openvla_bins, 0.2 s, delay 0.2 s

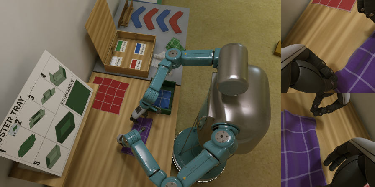R 2 155 1278, 18 44 88, -90 44 -3, 45, tips 15 17 124, 21 77 126, 4 77 125. L -74 297 1205, 24 61 75, 84 25 -48, 0, tips 14 -42 124, 21 -52 126, 4 -54 125. Base. Camera 1256, 0 -52 -85

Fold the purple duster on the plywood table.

135 130 131 125 132 148 34 128 133 128 128 126 128 128 127 128 128 128 128 128 128 128 1 128 128 128 128 128 128 128 128 128 128 128 128
